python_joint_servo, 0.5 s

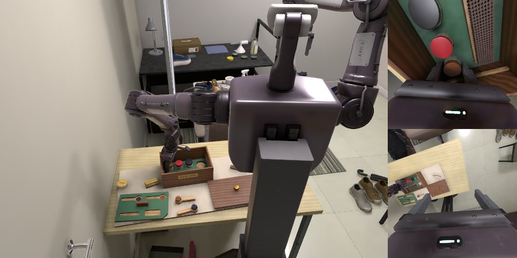R joints 159 8 -139 84 -77 69 142, 476 -121 1457, 0 0 -100, 0 -100 0, 110. L joints 64 66 -115 86 -42 -16 10, 370 446 856, 2 15 -99, -98 18 0, 51. Torso joints 923. Base. Camera -655 174 1878, 80 10 -60, 10 -99 -3
right.servo_j([2.775, 0.148, -2.419, 1.464, -1.344, 1.212, 2.473])
right.gripper.move(0.110)
left.servo_j([1.118, 1.144, -2.002, 1.498, -0.741, -0.281, 0.168])
left.gripper.move(0.051)
torso.move(0.923)
base.move(0.000, 0.000, 0.000)

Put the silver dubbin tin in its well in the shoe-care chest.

right.servo_j([2.777, 0.151, -2.418, 1.468, -1.345, 1.211, 2.474])
left.servo_j([1.169, 1.213, -1.978, 1.582, -0.812, -0.297, 0.168])
left.gripper.move(0.049)
